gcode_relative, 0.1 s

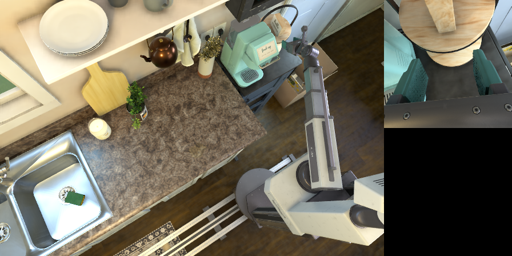R 712 -386 1126, 79 -19 -58, -23 -97 0, 64. Base. Camera 264 621 2326, 24 -20 -95, -53 -85 4

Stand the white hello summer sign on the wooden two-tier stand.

G4 P0
